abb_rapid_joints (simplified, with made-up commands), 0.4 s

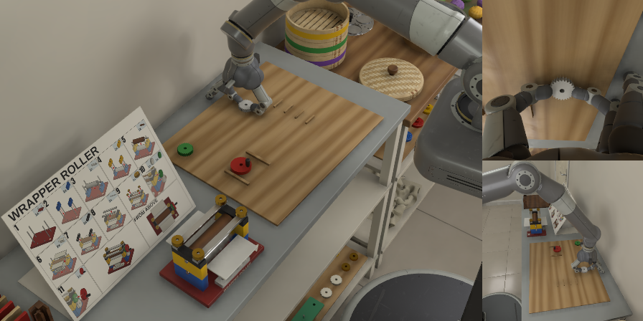R joints 5 69 -6 72 -10 47 -11, 707 -118 12, -1 -7 -100, 99 -17 0, 31, tips 0 -29 157, 30 113 167, 0 25 159, -30 110 169. Torso joints 912. Base. Camera -48 1265 1397, 34 -61 -71, -88 -47 -2
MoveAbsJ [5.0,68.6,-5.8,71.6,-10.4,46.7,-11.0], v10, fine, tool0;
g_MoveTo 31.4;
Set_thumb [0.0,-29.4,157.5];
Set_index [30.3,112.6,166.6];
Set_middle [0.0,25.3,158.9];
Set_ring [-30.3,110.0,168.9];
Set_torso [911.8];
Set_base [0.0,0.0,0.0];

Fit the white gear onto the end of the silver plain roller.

MoveAbsJ [1.7,68.3,-11.2,72.1,-2.8,47.2,-15.8], v60, fine, tool0;
g_MoveTo 16.8;
Set_thumb [0.0,-20.9,154.4];
Set_index [30.3,101.7,173.3];
Set_middle [0.0,12.5,154.0];
Set_ring [-30.3,106.7,170.9];
Set_base [0.1,0.0,0.0];
